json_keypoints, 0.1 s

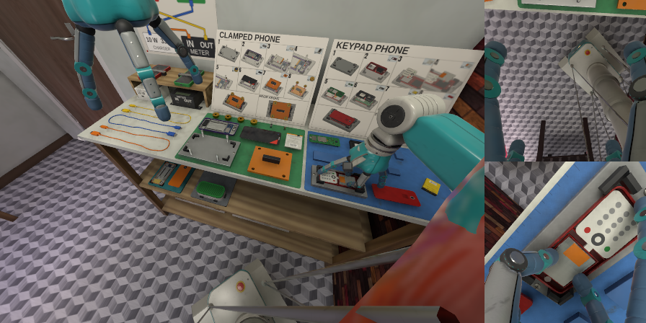R 202 -439 28, 0 0 -100, 67 -75 0, 23, tips 0 -17 123, 80 0 120, 0 19 123, -79 0 120. L 416 -47 302, 0 0 -100, 0 -100 0, 126, tips 0 73 123, 73 0 123, 0 -73 123, -73 0 123. Base. Camera 141 -40 417, 55 -33 -77, -52 -85 0
{"right": {"points": [202.4, -439.3, 148.3, 187.5, -423.0, 28.4, 216.4, -455.4, 28.3], "thumb": [0.0, -17.5, 123.1], "index": [80.2, 0.0, 119.8], "middle": [0.0, 19.3, 123.3], "ring": [-79.1, 0.0, 120.2]}, "left": {"points": [416.0, -46.6, 421.6, 416.0, -119.6, 301.6, 415.8, 26.5, 301.6], "thumb": [0.0, 72.7, 123.1], "index": [72.8, 0.0, 123.1], "middle": [0.0, -72.8, 123.1], "ring": [-72.8, 0.0, 123.1]}, "base": [0.0, 0.0, 0.000]}

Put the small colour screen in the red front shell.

{"right": {"points": [202.4, -440.2, 149.2, 192.4, -429.3, 29.2, 211.6, -450.8, 29.1], "thumb": [0.0, -14.5, 121.1], "index": [83.2, 0.0, 117.8], "middle": [0.0, 12.3, 120.3], "ring": [-83.1, 0.0, 117.3]}, "left": {"points": [416.1, -46.6, 421.6, 416.0, -119.7, 301.6, 415.9, 26.4, 301.5]}}
